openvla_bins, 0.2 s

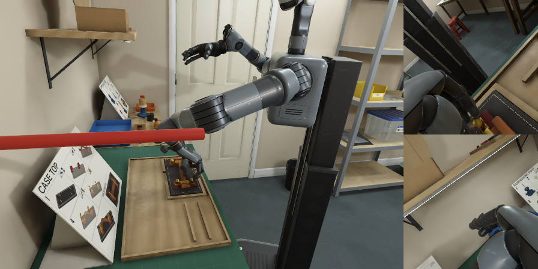R -30 -352 1131, -52 64 -56, -82 -20 53, 96, tips 17 -13 122, 29 106 123, 6 107 125, -18 107 121. L -44 175 1041, -4 93 37, -100 -5 0, 14, tips 16 -32 123, 25 -62 125, 6 -62 125, -13 -40 65. Base. Camera 1440, 5 -92 -38

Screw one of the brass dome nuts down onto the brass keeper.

128 128 128 128 128 128 255 128 128 128 128 128 128 128 128 128 128 128 128 128 128 128 132 55 99 37 128 128 128 128 128 128 128 128 128 128 128 129 128 128 128
